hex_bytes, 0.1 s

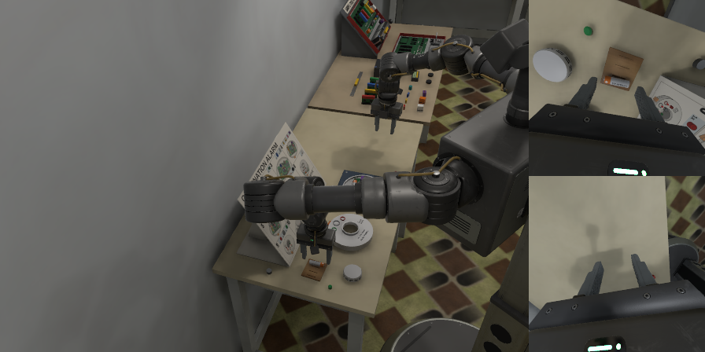R 380 1120 1547, 0 100 0, 88 0 -47, 50. L 61 1181 969, 0 100 0, -94 0 34, 68. Base. Camera 1227, -6 65 76, 100 9 0

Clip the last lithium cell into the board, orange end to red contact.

8008008008008008008AB8087FF84A80080080061D800800800
